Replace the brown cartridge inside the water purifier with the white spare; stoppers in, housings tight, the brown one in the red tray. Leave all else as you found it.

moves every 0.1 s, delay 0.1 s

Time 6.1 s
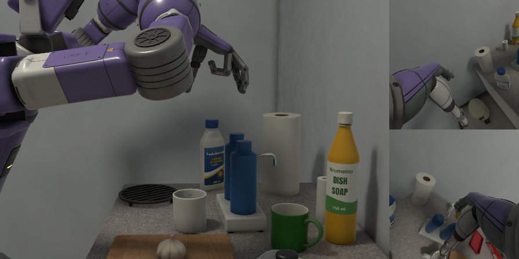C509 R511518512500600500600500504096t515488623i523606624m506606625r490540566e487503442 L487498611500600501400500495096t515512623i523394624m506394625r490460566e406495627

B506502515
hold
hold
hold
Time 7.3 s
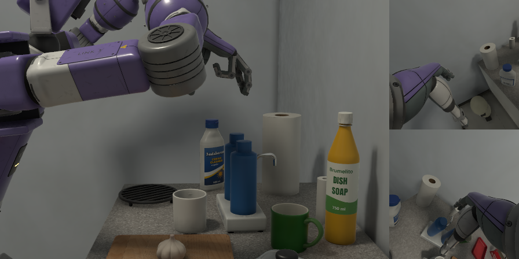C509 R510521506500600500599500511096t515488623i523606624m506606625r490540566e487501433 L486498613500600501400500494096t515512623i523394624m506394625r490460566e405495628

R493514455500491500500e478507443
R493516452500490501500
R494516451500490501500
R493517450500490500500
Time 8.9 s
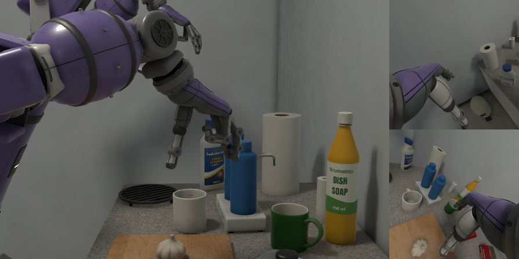C509 R501542443500600500586499552096t515488623i523606624m506606625r490540566e428511379 L486498612500600501400500494096t515512623i523394624m506394625r490460566e405494628

R500500500
hold
L500501501
L501505502498501500500
L502510504496502500500
L504516505494504501500
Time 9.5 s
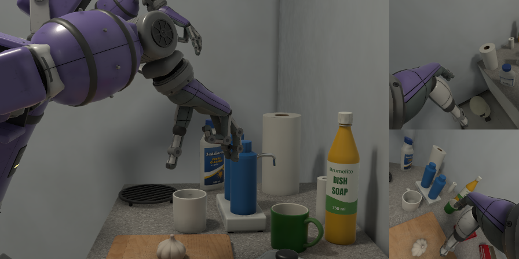C509 R501542443500600500586500551096t515488623i523606624m506606625r490540566e428511379 L486500613500600498400500496096t515512623i523394624m506394625r490460566e405498628

L506521505492506501500e506523504
L510527502491508501500e508528503
Re500501500 L514530497490510500500e515533502
L519535491489513500500e522536501
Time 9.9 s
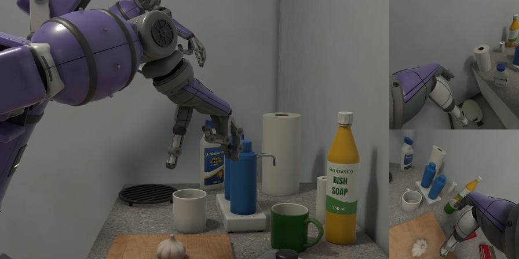C509 R501542443501600500586499551096t515488623i523606624m506606625r490540566e428511379 L490511614498599485400499507096t515512623i523394624m506394625r490460566e410509630

L525535481488517499500e531540497
L531537470489521499500e538538493
L535532458490523498500e545533488
L538527445492526497500e551528483
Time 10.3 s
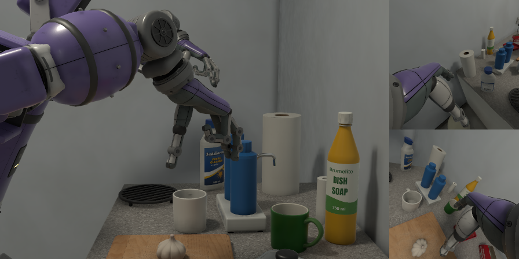C509 R501542443500600500586500551096t515488623i523606624m506606625r490540566e428512379 L502525601492595470407503535096t515512623i523394624m506394625r490460566e425525627

L539521434494529496500e557521477
L538514424495531495500e560513471
L535506416497532494500e561503465
L529499410498532492500e560494460
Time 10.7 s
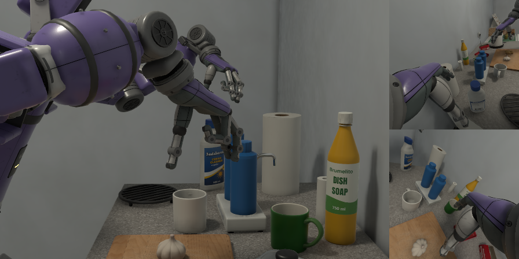C509 R501542443500600500586500551096t515488623i523606624m506606625r490540566e429512379 L519532564483594470437513576096t515512623i523394624m506394625r490460566e451530614

L523494409499531492500e556486456
L517490410501530492500e550479453
L511489413502528491500e544472452
L505489419503525491500e534471453
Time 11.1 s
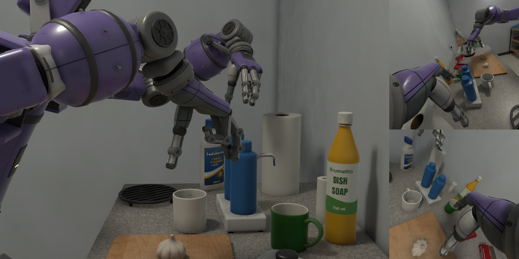C509 R501542443500600500586500551096t515488623i523606624m506606625r490540566e429512379 L526528527483596480478516596096t515512623i523394624m506394625r490460566e473522594

L501490426504522491500e528470453
L498491435505519492500e521470455
L496493442506517492500e515469458
L495495451506515492500e510473462
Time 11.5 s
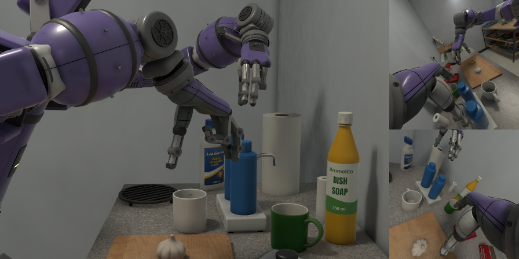C509 R501542443500600500586500551096t515488623i523606624m506606625r490540566e429512379 L525525503490599490504510599096t515512623i523394624m506394625r490460566e483508574

L495497462505511492500e507478469
L496497470505509493500e503481475
L497498478504507495500e502484480
Re500501500 L498499487503504497500e500490488
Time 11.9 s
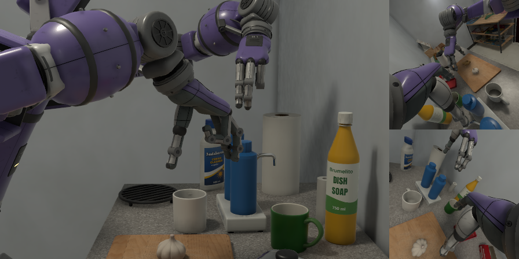C509 R501542443500600500586500551096t515488623i523606624m506606625r490540566e428511379 L523523489499600500520501598096t515512623i523394624m506394625r490460566e484500562

L499498493
hold
L500500500
hold
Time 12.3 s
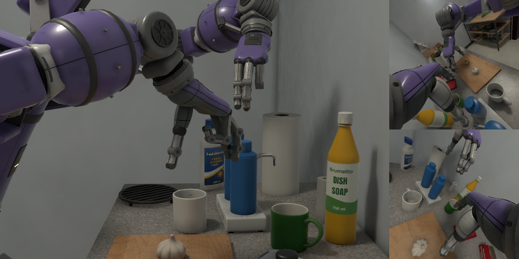C509 R501542443500600500586500551096t515488623i523606624m506606625r490540566e428511379 L523523488500600500521500598096t515512623i523394624m506394625r490460566e484498561

hold
Rt500504501i500493501m500496500 L500505500t500496501i500507501m500504500
Rt500510501i500487501m500490500 L500510500t500490501i500513501m500510500
Rt500511501i500486501m500488500 L500515500t500489501i501514501m500512500
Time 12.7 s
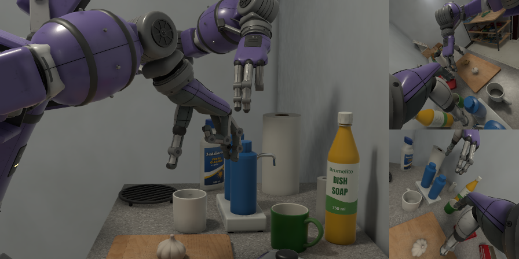C509 R501542443500600500586500551092t515492624i523598626m506602625r490540566e428511379 L523525488500600500521500598092t515508624i523402625m506398625r490460566e484500561

Rt500512500i501489500m500488500 L500518500500500499500t500488500i501505500m500512500
Rt500512500i501489500m500488500 L500517500t500495500i500504500m500505500
Rt500512500i500489500m500488500 L500513500t500495500i500503500m500505500
Rt500513500i500489500m500488500 L500507500t500490500i500505500m500505500r500500499
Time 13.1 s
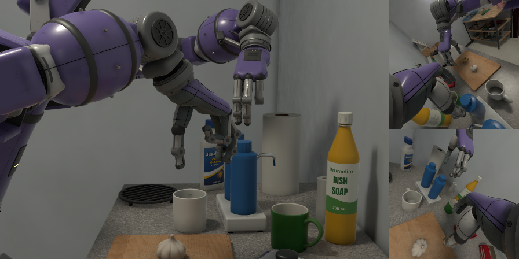C509 R501542443500600500586500551057t515510624i524581626m506584625r490540566e428511379 L523532488500600500521500598070t515496624i524411626m506410625r490460566e485504563

Rt500511500i500488500m500488500 Lt500498500i500501500m500502500r500499500
Rt500510500i500488500m500488500
Rt500509500i500489500m500488500
Rt500509500i500494500m500493500
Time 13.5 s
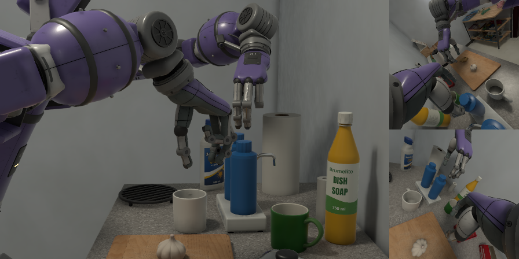C509 R501542443500600500586500551030t515522624i524566626m506569626r490540566e428511379 L523533488500600500521500598068t515495624i524412626m506411625r490459566e485504563

Rt500509500i500496500m500495500 Lr500501500
Rt500504500m500497500
Rt500500499m500499500
Rt500505499i499497499m500496499r500500499
Rt500502500i500500499m500499500
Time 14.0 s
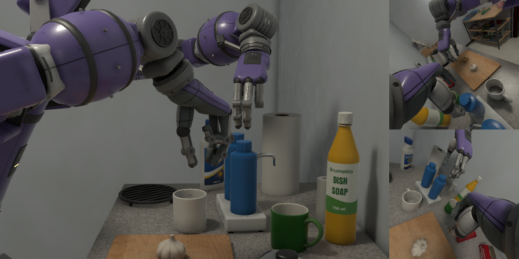C509 R501542443500600500586500551022t515528624i524564626m506565625r490540566e428511379 L523532488500600500521500598068t515495624i524412626m506411625r490460566e485504563

Ri500501500 L500501501
L500505501
Rr500500501 L500511502
L500520502
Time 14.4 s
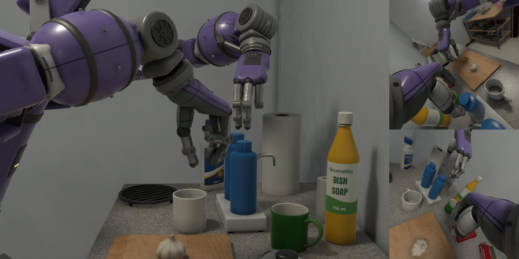C509 R501542443500600500586500551019t515530624i524564626m506564625r490540566e428511379 L523535488501600500521500598068t515495624i524412626m506411625r490460566e485506564

L500527502e500512506
L500531501
L500528500t500497500i500502500m500503500
L500523500t500491500i500508500m500508500
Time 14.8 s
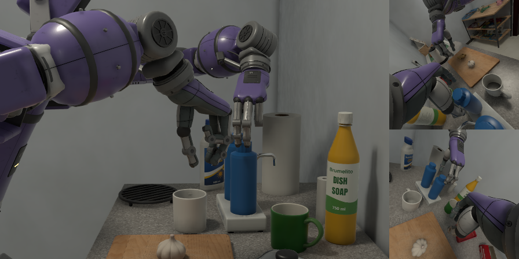C509 R501542443500600500586500551019t515530624i524564626m506564625r490540566e428511379 L523545489500600500521500598068t515495624i524412626m506411625r490460566e485512566

L500518500t500488500i500511500m500512500
L500511500t500488500i500511500m501512500
L500507500t500501500i500504500m501504500
Lt501489499i499504499m500502499r500500499
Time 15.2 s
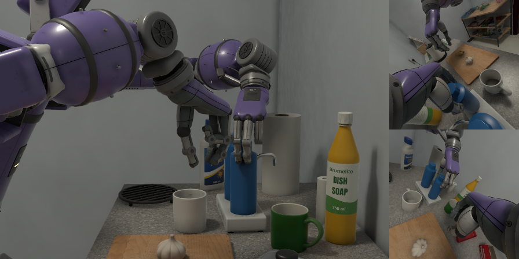C509 R501542443500600500586500551019t515530624i524564626m506564625r490540566e428511379 L523551489501600500521500598050t515487625i524422626m506422626r490460566e485515567

Lt502471494i499511498m499510497r500500497
Lt504455486i498519496m499518494
Li498520496r500500497
L499502499t504455484i498524494m500522493r500500497
